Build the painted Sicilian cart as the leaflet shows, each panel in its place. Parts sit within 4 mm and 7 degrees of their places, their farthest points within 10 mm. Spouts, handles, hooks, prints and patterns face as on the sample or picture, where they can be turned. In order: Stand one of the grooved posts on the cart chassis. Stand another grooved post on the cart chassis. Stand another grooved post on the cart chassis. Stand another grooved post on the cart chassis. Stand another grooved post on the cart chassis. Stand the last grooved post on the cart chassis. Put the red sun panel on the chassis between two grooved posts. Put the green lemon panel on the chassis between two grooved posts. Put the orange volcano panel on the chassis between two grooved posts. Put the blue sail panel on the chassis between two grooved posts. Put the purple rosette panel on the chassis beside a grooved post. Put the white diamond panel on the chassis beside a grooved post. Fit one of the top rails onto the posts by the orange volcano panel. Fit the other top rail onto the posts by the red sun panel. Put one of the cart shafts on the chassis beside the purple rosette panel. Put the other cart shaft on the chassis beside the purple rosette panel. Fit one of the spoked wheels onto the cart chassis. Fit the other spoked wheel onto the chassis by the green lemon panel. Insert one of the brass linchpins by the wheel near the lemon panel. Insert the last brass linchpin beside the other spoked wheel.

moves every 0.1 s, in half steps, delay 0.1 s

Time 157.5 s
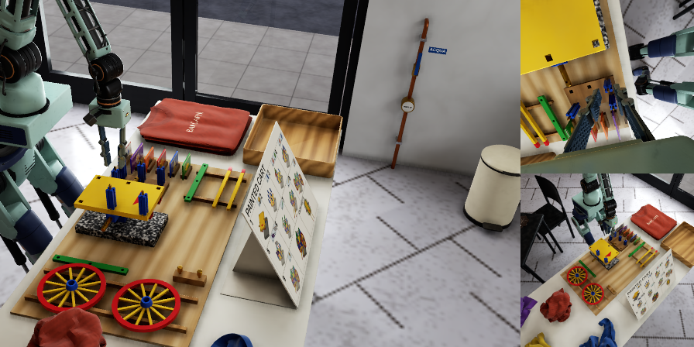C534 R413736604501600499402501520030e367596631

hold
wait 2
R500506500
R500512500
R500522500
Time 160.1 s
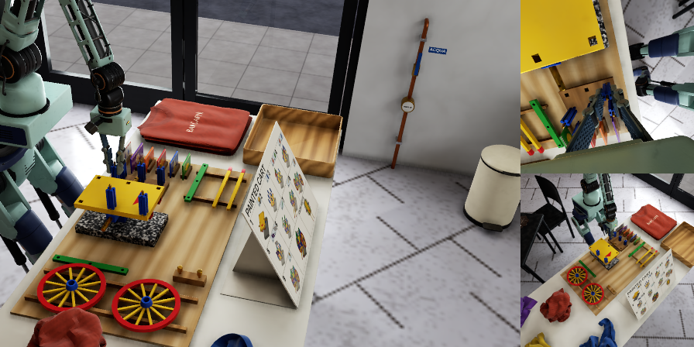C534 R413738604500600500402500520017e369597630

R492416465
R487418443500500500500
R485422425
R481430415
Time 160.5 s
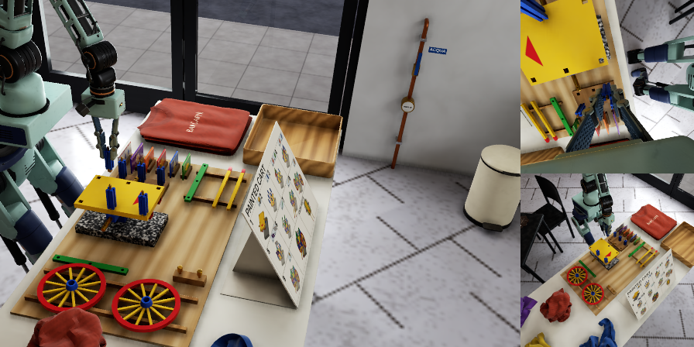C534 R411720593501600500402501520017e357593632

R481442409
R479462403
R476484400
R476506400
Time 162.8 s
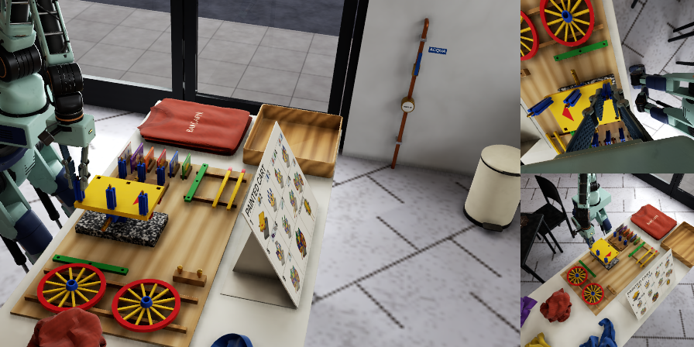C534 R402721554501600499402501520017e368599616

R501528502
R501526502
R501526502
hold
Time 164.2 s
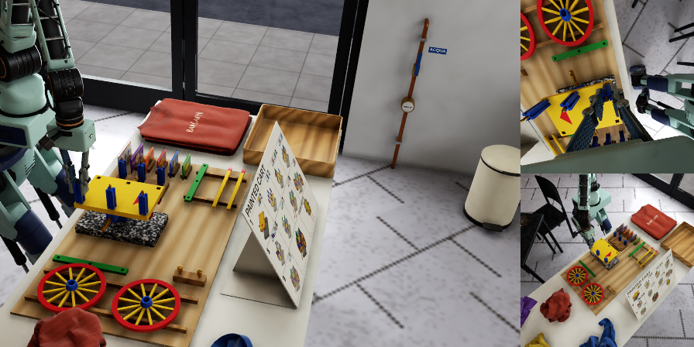C534 R402723554501600499402501520017e368600616

hold
hold
R500498500
R500490500
R500480500
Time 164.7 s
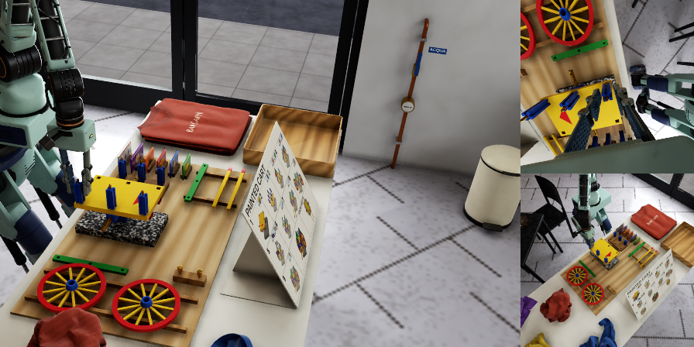C534 R402723555501600499402501520030e368600616

R502464506
R506456517
R513462538
R523482560
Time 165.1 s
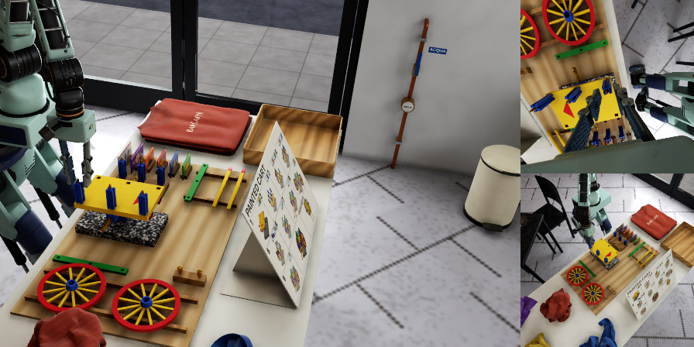C534 R403716556501600499402501520030e365598620

R530506581
R535524596
R539532599
R545534599
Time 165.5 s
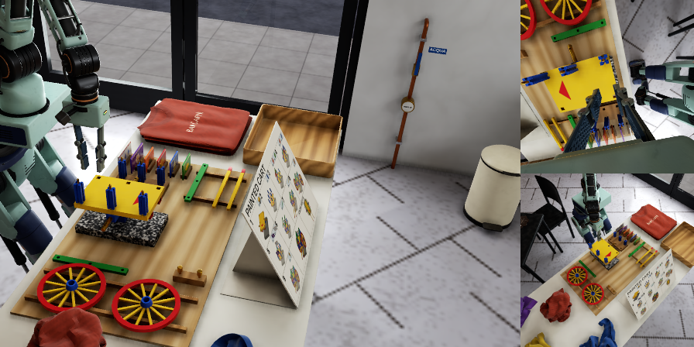C534 R409716573501600498402501520030e361595627

R556536593503500501500
R565536583
R578536572
R585534568e557520499
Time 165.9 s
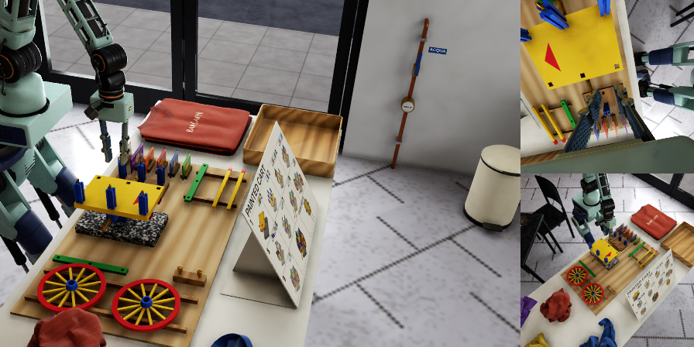C534 R422725594500600499402500520030e370597631

R587534561
R581534557
R566532545
R547528532
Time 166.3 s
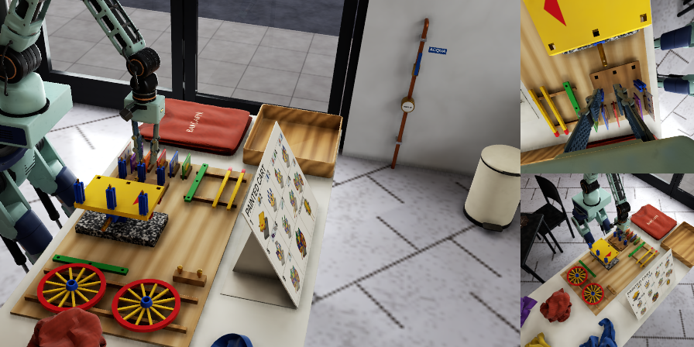C534 R438731606499600499402499520030e380601631

R526520519
R511512507
hold
R500502500
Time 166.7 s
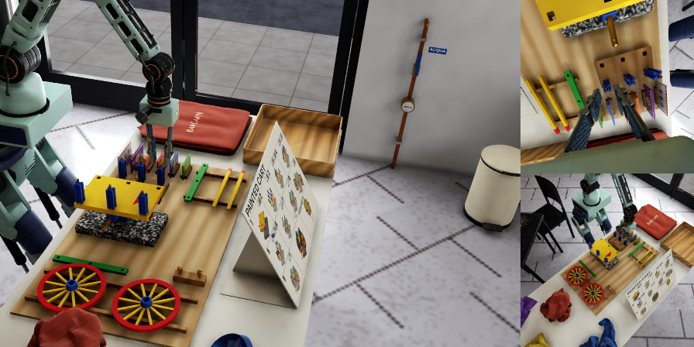C534 R445736611500600499402500520030e387605632

R500500500
hold
hold
hold
R500504500
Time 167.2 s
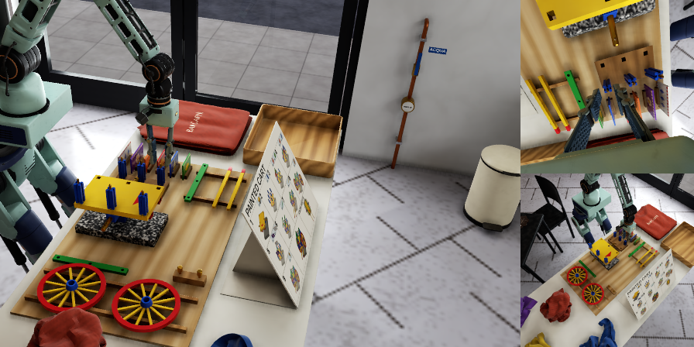C534 R445736611500600500402500520030e387605632

R500510500
R498522501
R498530501
R500532500
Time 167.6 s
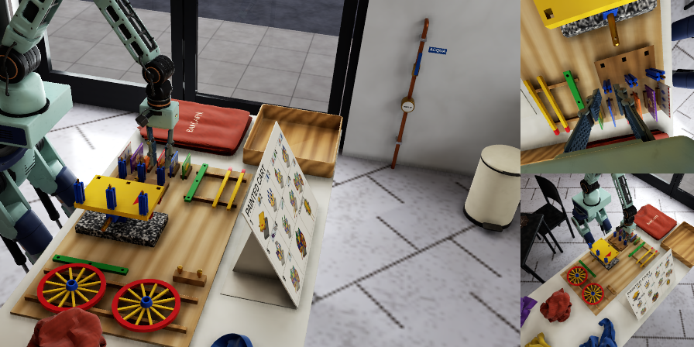C534 R445739611500600500402500520030e388606632

R500530500
R500522500
R498516501500500500470
hold
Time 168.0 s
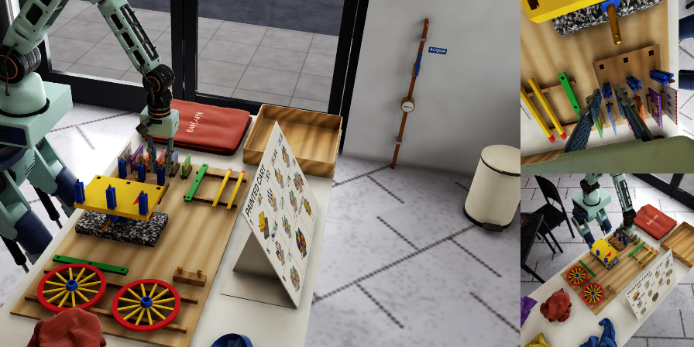C534 R445745611500600500402500520030e392609630

hold
hold
hold
hold
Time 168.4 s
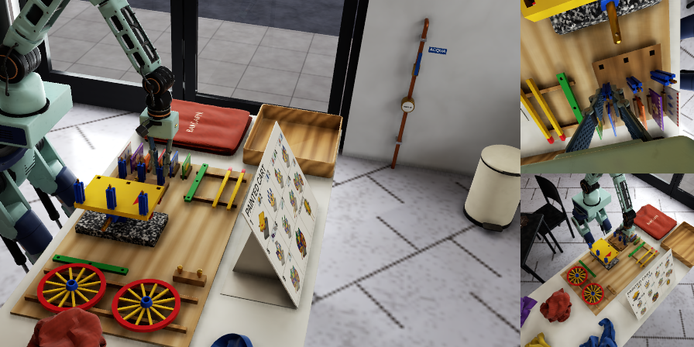C534 R445746611500600500402500520017e392609630

hold
R499494498
R501484496
R502464487
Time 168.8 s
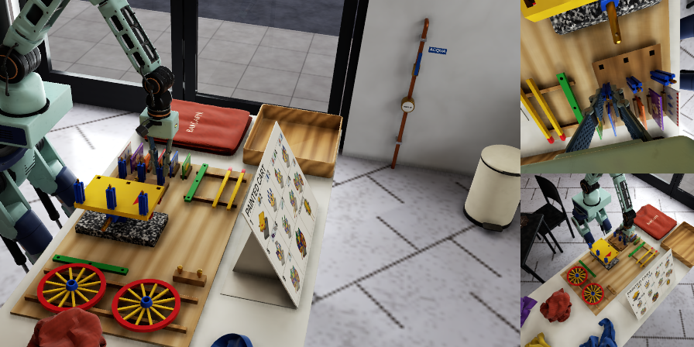C534 R445745611500600500402500520017e392609631

R503446473
R505432454
R507422434
R509424416500500500500
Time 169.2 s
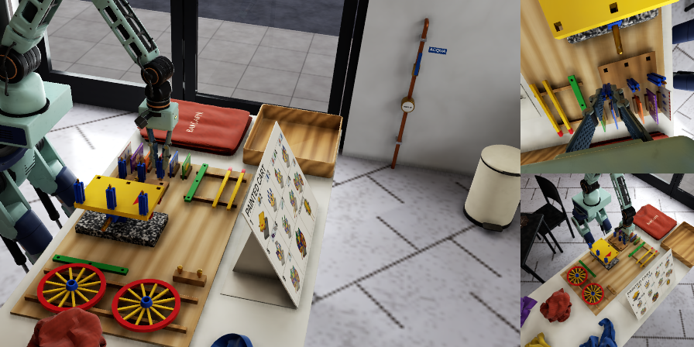C534 R446734605500600499402500520017e386605630

R510432408
R511446403
R510462408
R507480423
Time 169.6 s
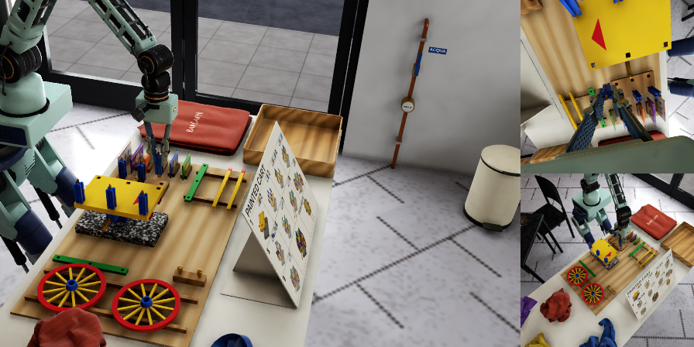C534 R448719586500600500402500520017e383604624

R506492445
R504500469
R502504489
R499504498
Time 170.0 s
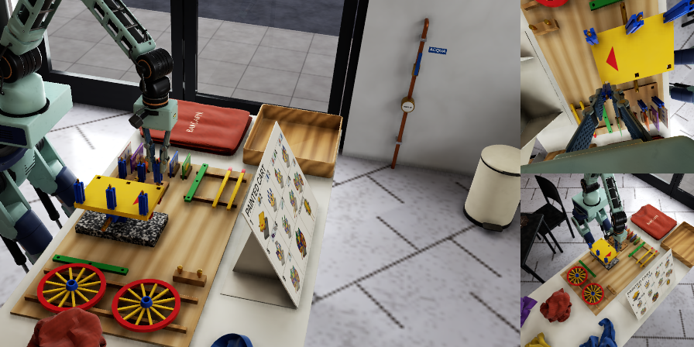C534 R449717573500600500402500520017e386607619

hold
hold
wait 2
R501502502
R501504502
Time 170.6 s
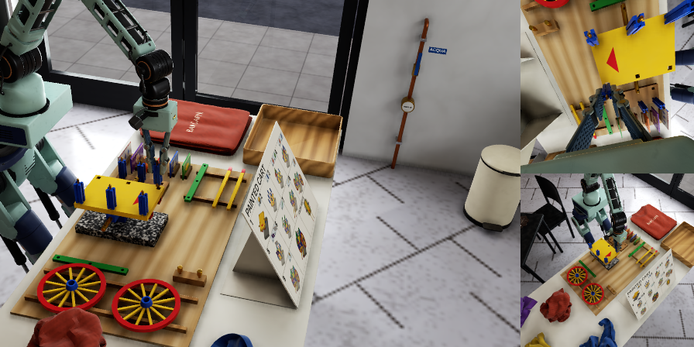C534 R449717573500600499402500520017e386607619

R500506500497500499500
R500510500
R500514500
R500518500
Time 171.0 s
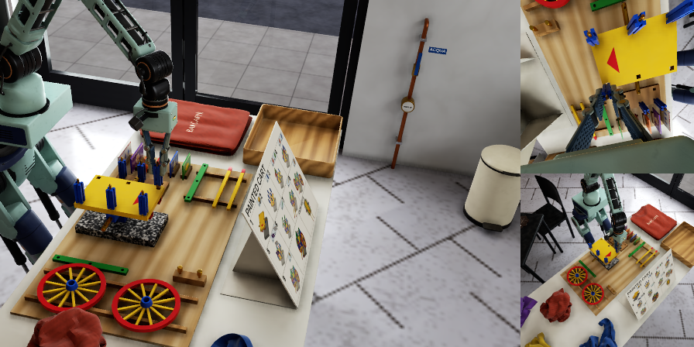C534 R449718573501600498402501520017e386607619

R501518502
R501524502
R501528502
R501532502
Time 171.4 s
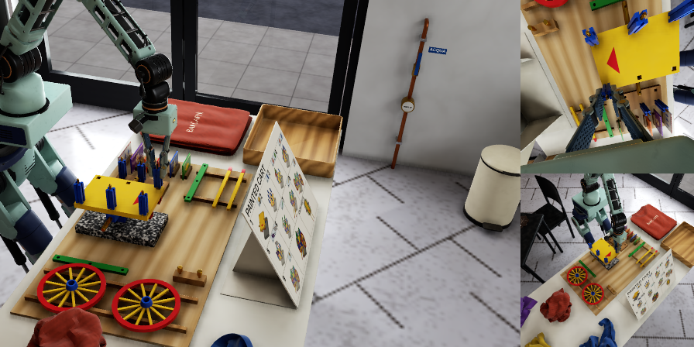C534 R449721573501600498402501520017e387608619

R501530502
R500528500
hold
hold
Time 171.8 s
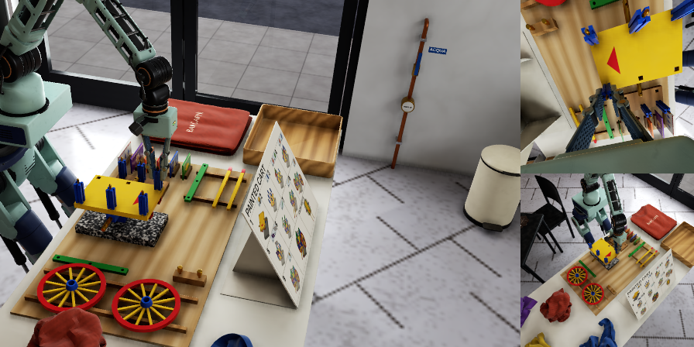C534 R449722573501600498402502520017e388608619

hold
R500520500
R500514500
R500508500
R500502500
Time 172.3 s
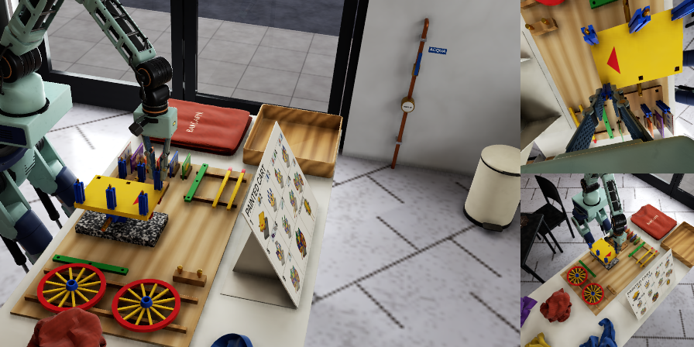C534 R449722573501600498402502520017e388608619

R500500500
R500500500501498502513
hold
R500500500500500500500
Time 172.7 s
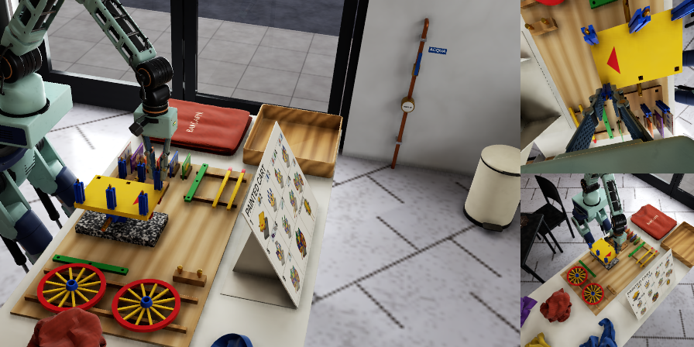C534 R449722573501600498402501519017e387608619

hold
R500498500
R500490500
R501480502
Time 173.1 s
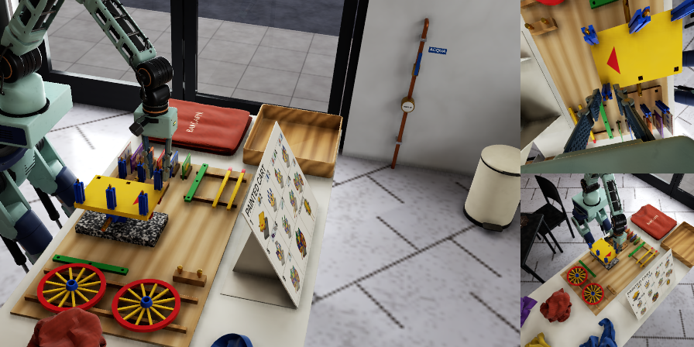C534 R449722573501600498402501519030e387608619

R501470515
R500464532
R501468557
R500480578
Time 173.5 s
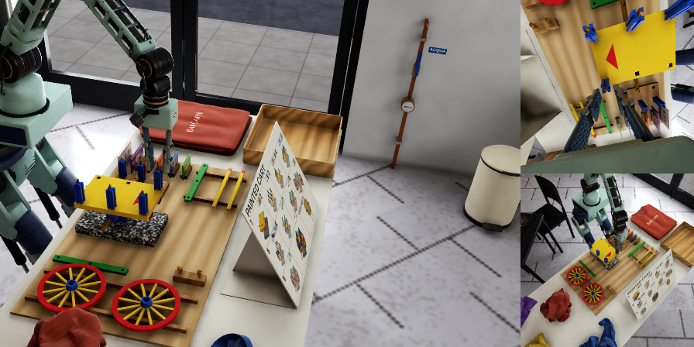C534 R449715578501600498402501519030e383604623

R497502594
R485522596503500501500
R468540585
R452552574
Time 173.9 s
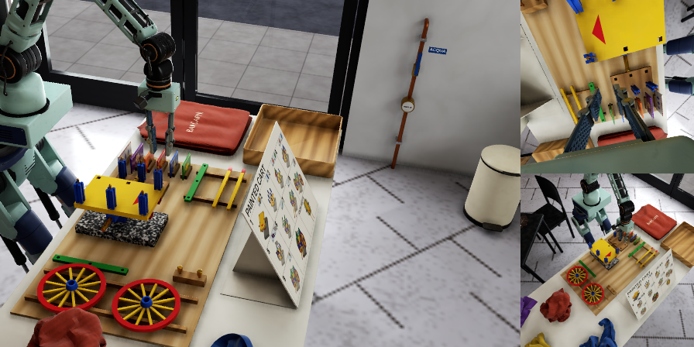C534 R448716595501600498402501519030e380601629

R439560563
R436566554
R447560542
R464546530
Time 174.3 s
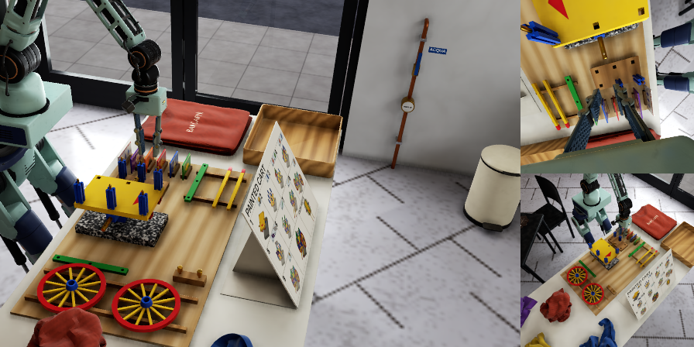C534 R436729609501600499402501519030e376599634

R479530518
R490518508
hold
R500502500
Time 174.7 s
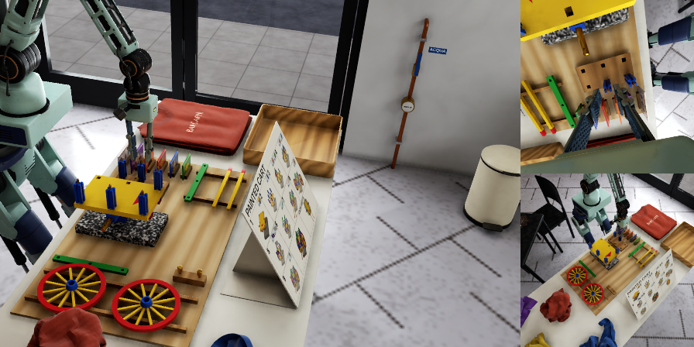C534 R431736614501600499402501519030e377599634

hold
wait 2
R500504500
R500510500
R500520500
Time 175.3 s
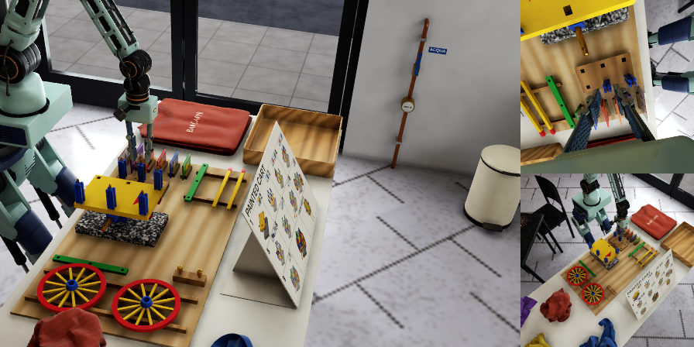C534 R431737614501600499402501519030e377600634

R500530500
R500534500e524514483
R500530500502500499500e522512484
R500522500e518510492
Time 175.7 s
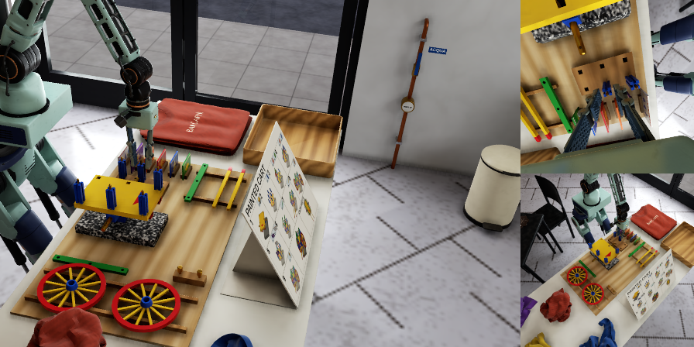C534 R431743614500600499402500519030e383603632

R500514500500502500470e511508496
R500508500
R500502500500500500500
hold
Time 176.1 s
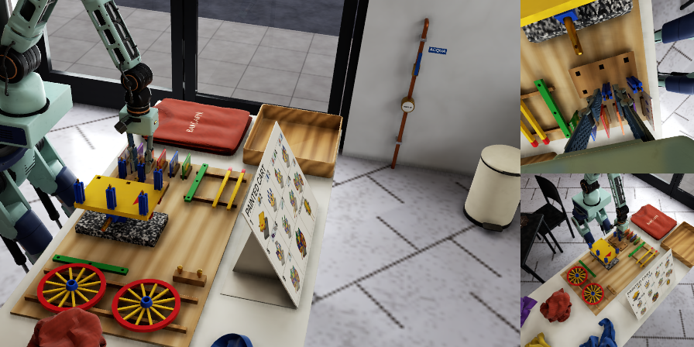C534 R431746614500600500402500520017e384604631

hold
hold
R500498500
R500492500
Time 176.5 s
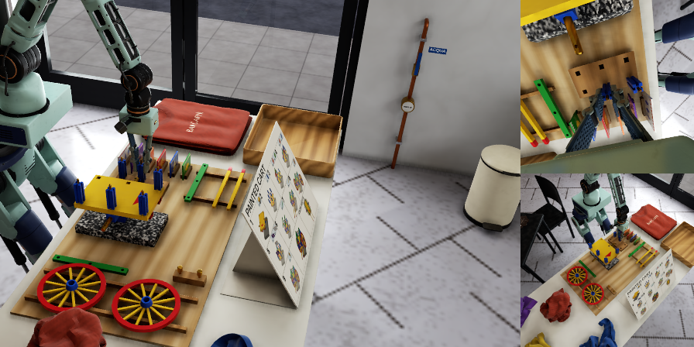C534 R431746614500600500402500520017e384603631

R499484498
R499466490
R499446479
R499428460
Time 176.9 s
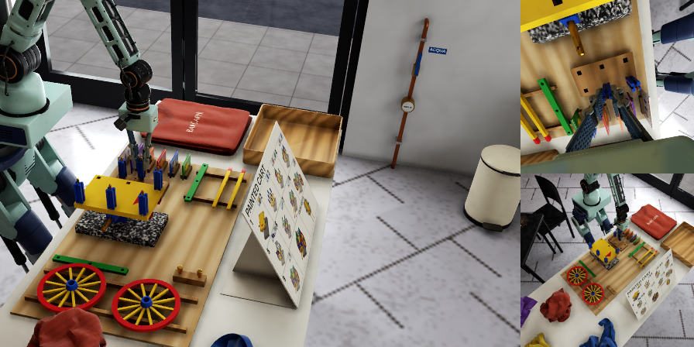C534 R430742613500600500402500520017e381602632

R496418440
R496424421
R494434409
R496446402
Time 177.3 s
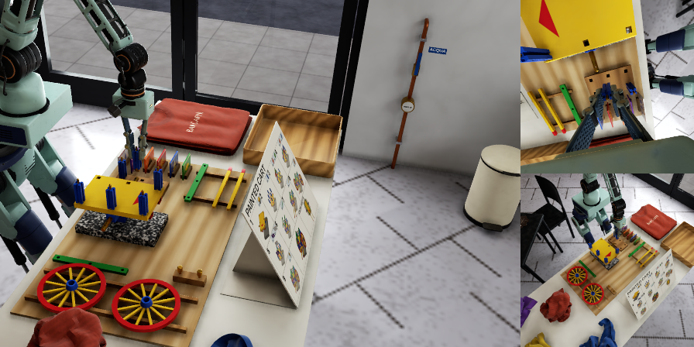C534 R430724599501600500402501520017e370597630

R494460405
R496482421
R497496444
R498504469
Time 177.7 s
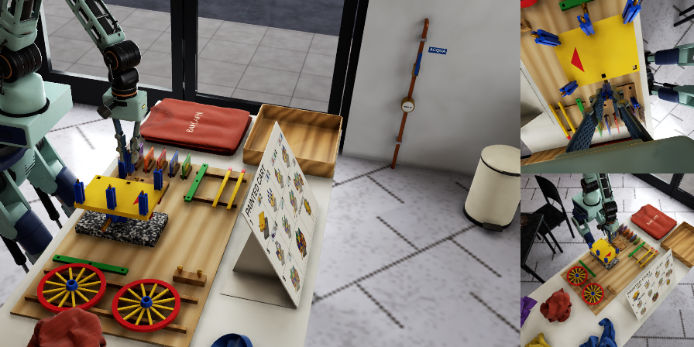C534 R429717582500600500402500520017e371598625

R500504487
hold
R500502500
hold
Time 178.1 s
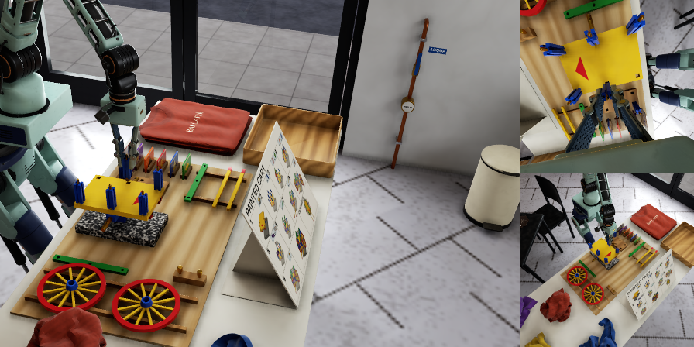C534 R428717577500600500402500520017e372599624

hold
hold
R500502500
R500504500
R500506500
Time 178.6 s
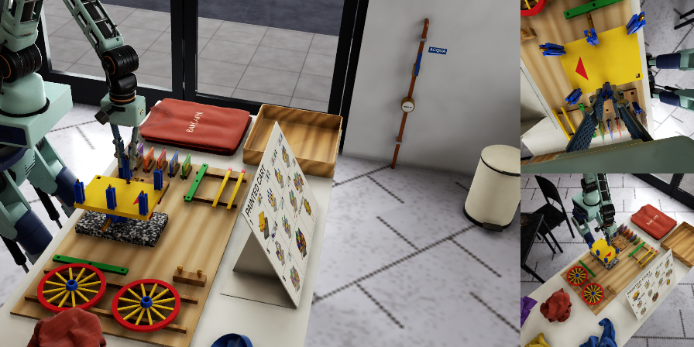C534 R428718577500600500402500520017e372599624

R498510501497500499500
R498514501
R501516502
R503518501
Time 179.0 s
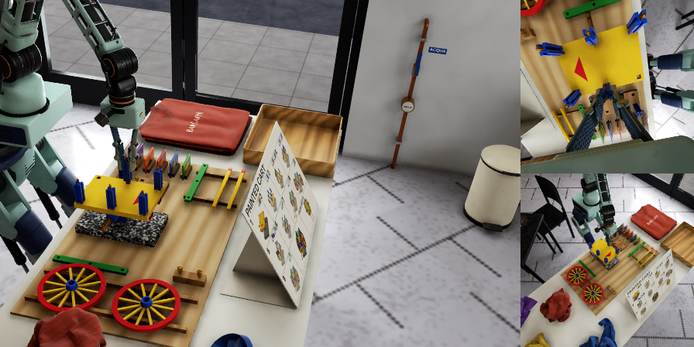C534 R428720577501600498402501520017e372599624

R500524500
R500526500
R501528502
R501526502
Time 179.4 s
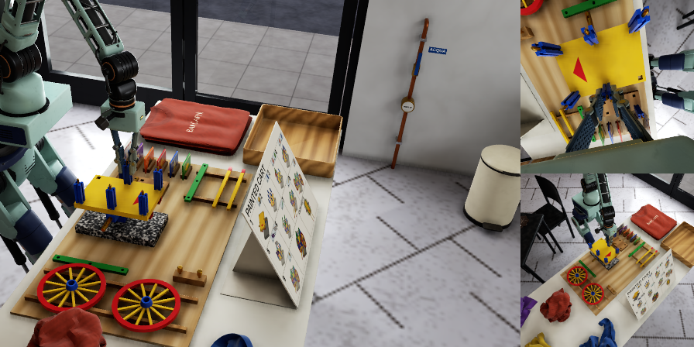C534 R428722577501600498402501520017e374600623

R501528502
hold
hold
hold
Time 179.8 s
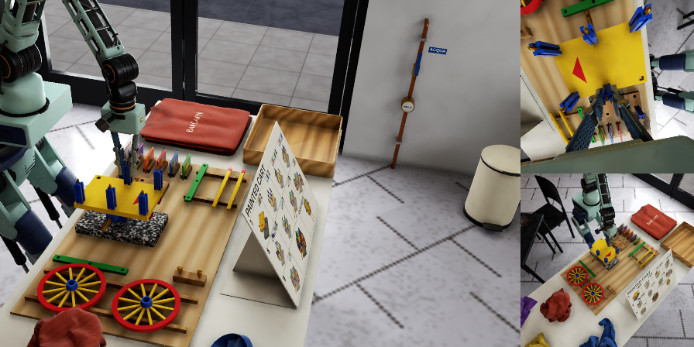C534 R428724577501600498402501520017e375600623

hold
R501514502
R501510502
R501506502
R501502502
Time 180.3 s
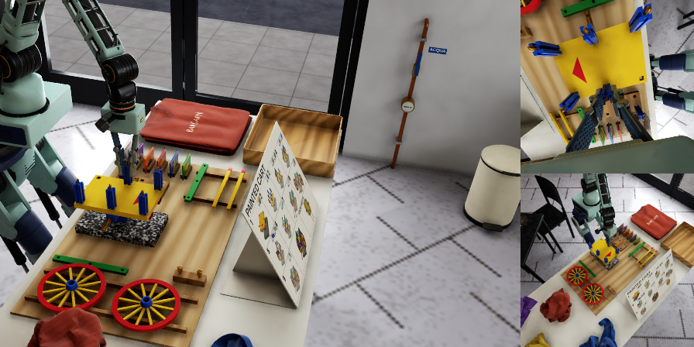C534 R428724577501600498402501520017e375600623

hold
R501500502503500501513
hold
R500500500500500500500
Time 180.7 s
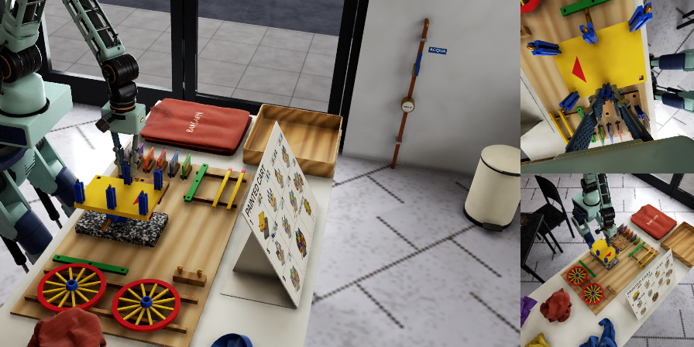C534 R428724578501600499402501520024e375600623

hold
hold
R501494502
R503490508
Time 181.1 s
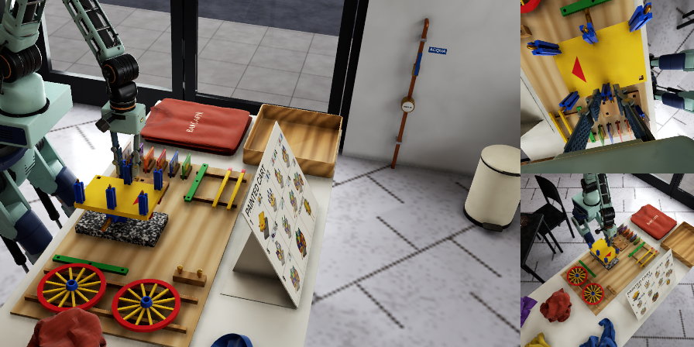C534 R428723578501600499402501520030e374600623

R504488524
R508494546
R512508572
R512522589
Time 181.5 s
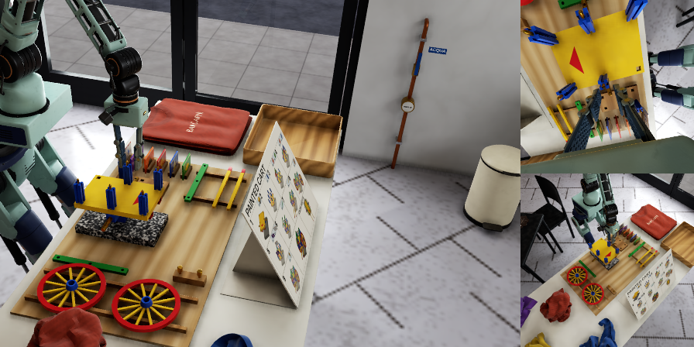C534 R429722585501600499402501520030e373599625

R497530596
R477534593
R453536584503500501500
R441534573
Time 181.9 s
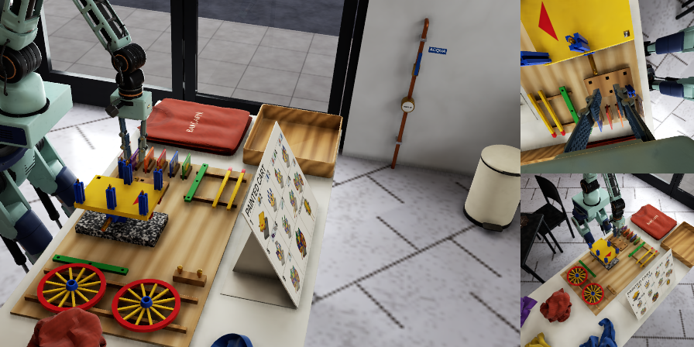C534 R425730607500600499402501520030e370597633

R446532557
R459528540
R476522523
R489514510
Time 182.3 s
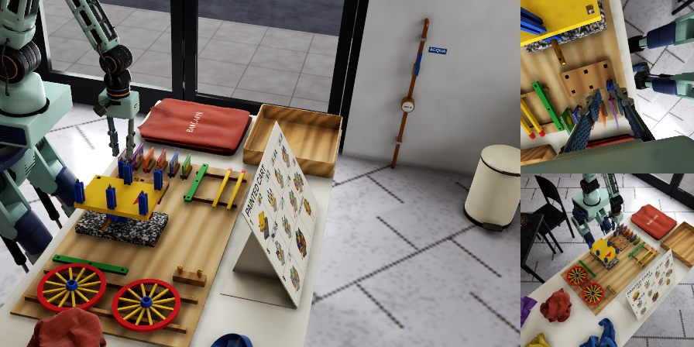C534 R417735616500600499402501520030e367596635

hold
hold
hold
hold
hold
